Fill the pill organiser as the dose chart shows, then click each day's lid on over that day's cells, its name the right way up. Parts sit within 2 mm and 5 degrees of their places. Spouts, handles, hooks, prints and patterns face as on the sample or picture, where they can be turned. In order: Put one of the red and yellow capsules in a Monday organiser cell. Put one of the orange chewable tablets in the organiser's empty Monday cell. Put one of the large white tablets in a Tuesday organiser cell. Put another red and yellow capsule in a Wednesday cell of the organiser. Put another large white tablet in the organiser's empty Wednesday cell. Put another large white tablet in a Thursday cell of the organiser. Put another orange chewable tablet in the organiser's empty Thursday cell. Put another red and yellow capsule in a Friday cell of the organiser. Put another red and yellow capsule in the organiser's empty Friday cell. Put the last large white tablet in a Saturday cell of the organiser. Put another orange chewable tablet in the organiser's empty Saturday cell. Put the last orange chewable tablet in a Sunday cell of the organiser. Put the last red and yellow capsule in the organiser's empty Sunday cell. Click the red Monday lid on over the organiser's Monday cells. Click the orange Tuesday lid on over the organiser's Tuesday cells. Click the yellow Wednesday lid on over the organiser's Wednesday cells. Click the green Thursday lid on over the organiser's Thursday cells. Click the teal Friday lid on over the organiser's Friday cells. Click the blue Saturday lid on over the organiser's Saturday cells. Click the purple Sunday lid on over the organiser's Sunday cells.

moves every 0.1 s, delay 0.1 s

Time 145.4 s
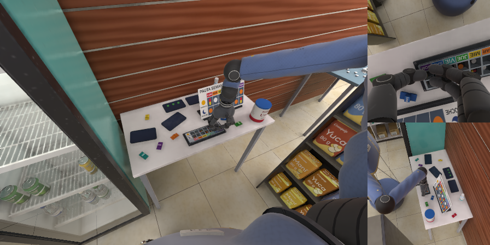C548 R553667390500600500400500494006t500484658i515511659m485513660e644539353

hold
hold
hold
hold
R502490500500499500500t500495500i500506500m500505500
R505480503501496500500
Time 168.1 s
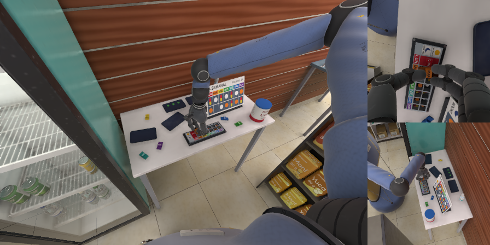C548 R519661381500600500452500588009t500483658i515515660m485514660e615530370

R504505499500509500500
R501506499500503499500
hold
hold
hold
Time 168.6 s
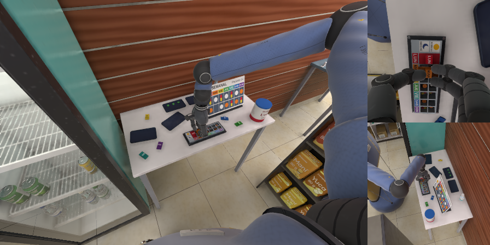C548 R521664382500600500464500593009t500483658i515515660m485514660e617532370

R500499498
hold
R499499499500501500500
hold
hold
R498499499
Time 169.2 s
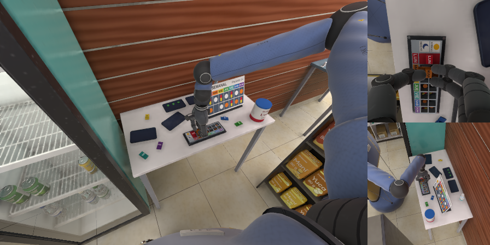C548 R521664381500600500465501594009t500483658i515515660m485514660e617533370

R496500498
R496501498500501500500
R498501499
R499503499
R499504499t500503499i500498500m500496498
